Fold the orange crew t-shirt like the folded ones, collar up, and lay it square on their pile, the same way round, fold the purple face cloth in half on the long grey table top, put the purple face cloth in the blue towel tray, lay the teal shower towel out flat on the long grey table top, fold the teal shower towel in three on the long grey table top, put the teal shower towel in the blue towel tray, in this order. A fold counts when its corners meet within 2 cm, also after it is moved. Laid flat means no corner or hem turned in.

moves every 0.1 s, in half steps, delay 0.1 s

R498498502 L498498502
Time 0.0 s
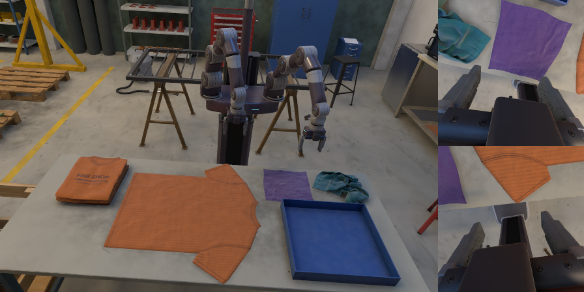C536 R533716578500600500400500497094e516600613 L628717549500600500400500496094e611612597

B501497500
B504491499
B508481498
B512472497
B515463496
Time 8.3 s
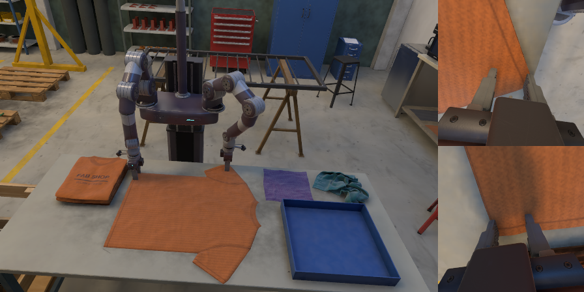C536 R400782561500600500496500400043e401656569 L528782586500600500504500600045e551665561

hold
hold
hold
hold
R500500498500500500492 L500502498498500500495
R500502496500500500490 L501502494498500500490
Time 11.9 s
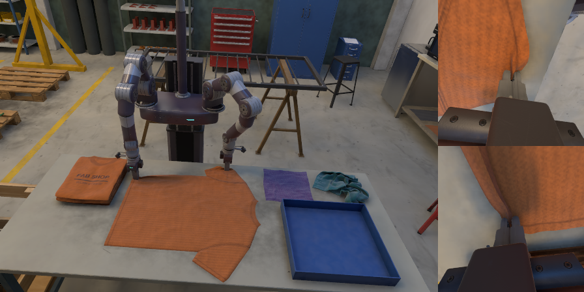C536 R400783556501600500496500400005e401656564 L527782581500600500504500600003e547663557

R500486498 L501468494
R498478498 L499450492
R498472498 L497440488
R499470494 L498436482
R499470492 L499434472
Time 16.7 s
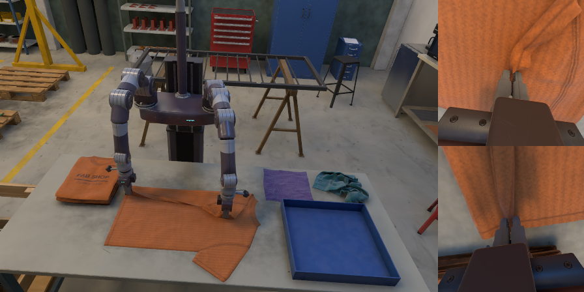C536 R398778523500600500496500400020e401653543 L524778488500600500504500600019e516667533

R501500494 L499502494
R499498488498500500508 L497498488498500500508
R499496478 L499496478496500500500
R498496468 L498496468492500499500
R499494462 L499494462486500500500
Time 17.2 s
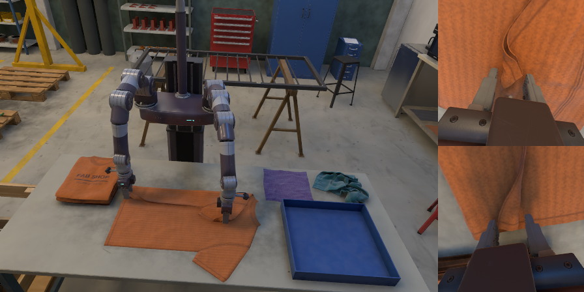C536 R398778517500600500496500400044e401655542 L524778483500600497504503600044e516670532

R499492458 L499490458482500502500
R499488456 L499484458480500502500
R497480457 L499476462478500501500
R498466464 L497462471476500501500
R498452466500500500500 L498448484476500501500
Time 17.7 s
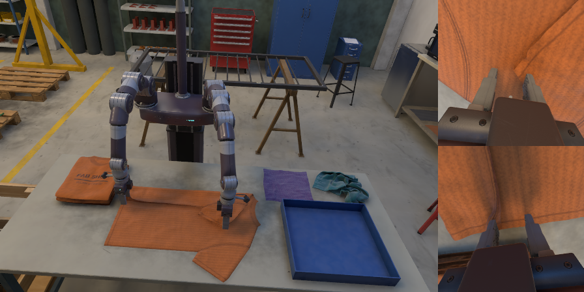C536 R397775507500600500496500400044e401656541 L523774473499598481504519598044e516669532

R499440474 L499438496478500499500
R498434480 L499434506482500500500
R500438486 L501440512486500500500
R499450490 L502450514490500501500
R499472494 L501472510
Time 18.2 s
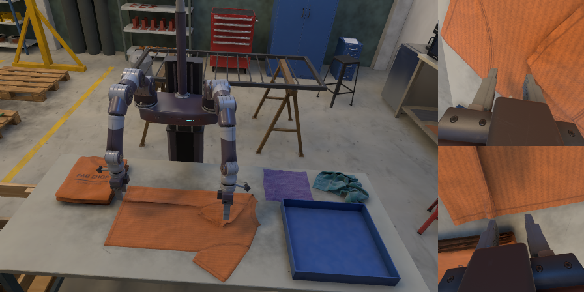C536 R397759500500600500496500400044e402645542 L523757473499593463504537593044e516649537

hold
L500500502500500500500
hold
hold
hold
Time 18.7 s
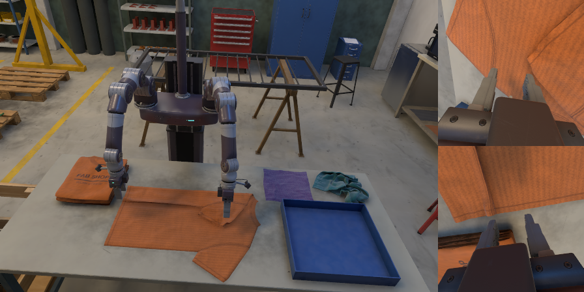C536 R397758499500600500496500400044e402645542 L523756473499593462504538593044e516648537

hold
L501498504
L501498504
hold
hold
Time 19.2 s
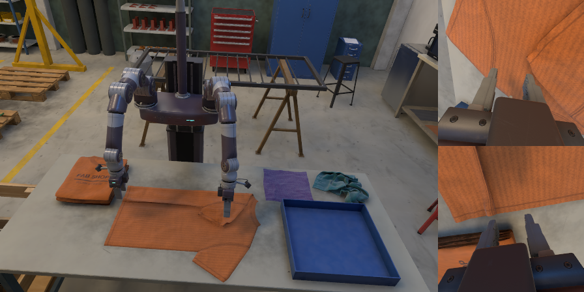C536 R397758499500600500496500400044e402645542 L523756473499593462504538593044e516648537

B503500500
L500498504 B512501500
B525503500
B537505500
B545505500
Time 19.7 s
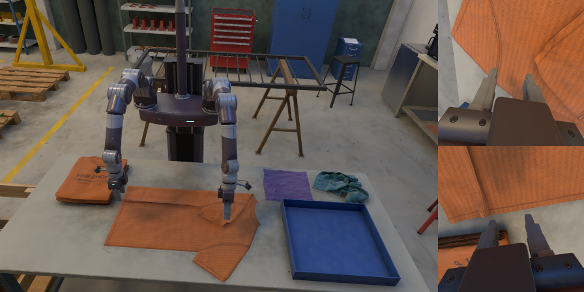C536 R397757493500600499496499400044e402645537 L524755467499592462504538592044e517648532

B550506500
B549506500
L499494506 B544505500
B536504500
B525503500
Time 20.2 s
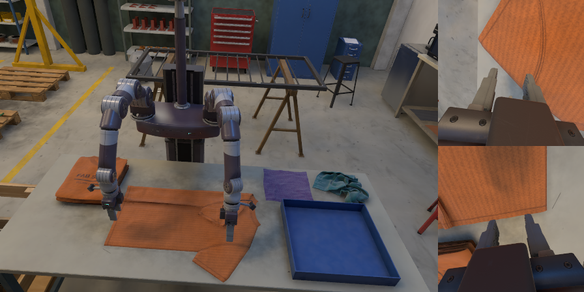C536 R400758464500600500496500400044e404644508 L526757438499593463504537593044e519647503

B511501500
hold
hold
hold
hold
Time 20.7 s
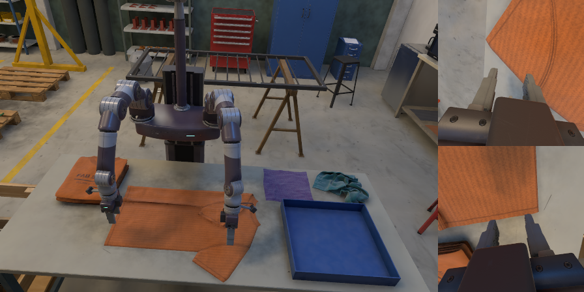C536 R400757463500600500496500400044e404644505 L526756437499593462504538592044e519647500

hold
hold
hold
hold
hold
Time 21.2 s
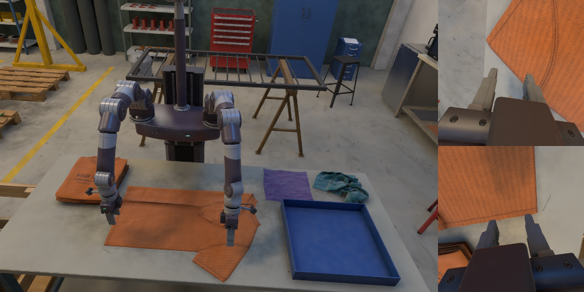C536 R400758462500600500496500400044e404645505 L526756436499593463504537593044e519648500

R500500500 L498500500500496502500
R498502498 L497502496500488504500
R497504496 L495506491499480508500
R497506496 L493506489499472512500
R497508496 L493508489500468514500
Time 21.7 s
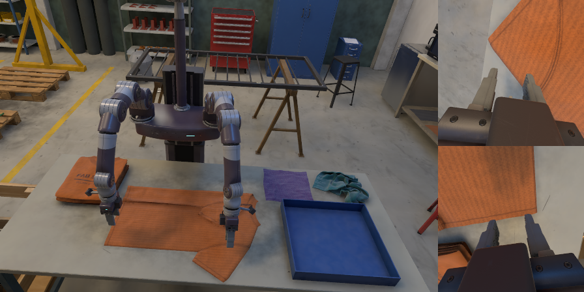C536 R399759461500600500496500400044e404646505 L525758434499593462488537592044e519649499

R497510494 L494508485498466514500
R497508494 L492508485498464514500
R497508494 L492508485499466512500
R495508493 L492508487499466512500
R495508493 L492508487498464514500
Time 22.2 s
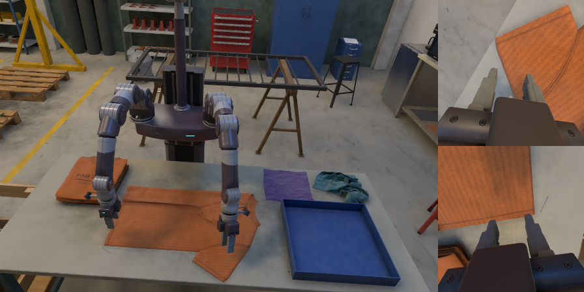C536 R398762459500600500496500400044e404650503 L523760430500592461455534582044e517654497

R497510494 L492510485500464516500
R497508494 L492508485500466514500
R497508494 L492508485498466514500
R495508493 L492508485498466514500
R495508493 L492508487498466514500
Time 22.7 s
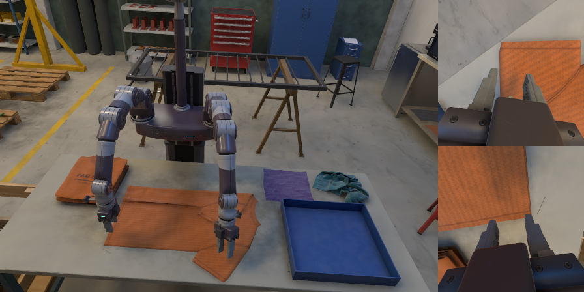C536 R397765456500600500496500400044e403654502 L521764425500592461426526562044e515659495

R497508494 L492508485498466514500
R497508494 L492508485498464514500
R497510496 L492508485498464514500
R495508493 L492508487498466514500
R497508494 L492508485498466514500
